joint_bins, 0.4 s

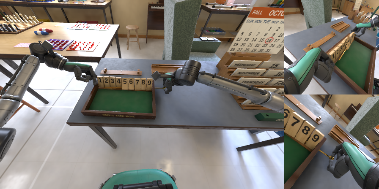R joints 80 57 -71 121 41 -77 66, 555 -172 7, 1 0 -100, 100 -5 1, 1, tips 18 35 106, 19 56 108, 6 45 63, -11 43 56, -22 42 51. L joints 65 35 -24 68 92 -96 -8, 583 199 47, -55 -45 -70, -74 66 14, 0, tips 21 -44 80, 17 -49 124, 6 -43 74, -10 -40 66, -22 -39 60. Torso joints 115. Base. Head -5 33. Camera 219 -8 387, 63 -7 -77, -8 -100 3

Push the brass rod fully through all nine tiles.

126 135 130 130 129 132 126 0 128 128 128 128 128 128 128 128 128 128 128 128 128 128 128 128 128 128 129 128 128 128 0 128 128 128 129 132 127 128 128 128 128 128 128 128 128 128 128 128 128 128 128 128
